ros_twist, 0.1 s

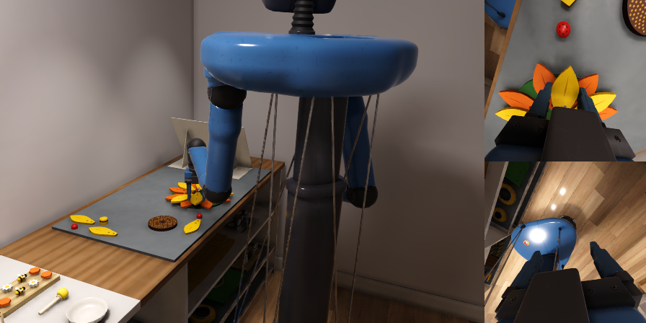R 240 -215 768, 0 0 -100, 0 -100 0, 94. L 477 187 806, 0 0 -100, 40 92 0, 51. Base. Camera -1100 683 1527, 87 -39 -32, -40 -92 4

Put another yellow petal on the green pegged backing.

right_twist: {linear: {x: 0.000, y: 0.000, z: 0.000}, angular: {x: 0.00, y: 0.00, z: 0.00}}
right_gripper: {position: 0.094}
left_twist: {linear: {x: -0.010, y: -0.001, z: -0.020}, angular: {x: 0.00, y: 0.00, z: 0.00}}
left_gripper: {position: 0.041}
cmd_vel: {linear: {x: 0.000, y: 0.000}, angular: {z: 0.00}}
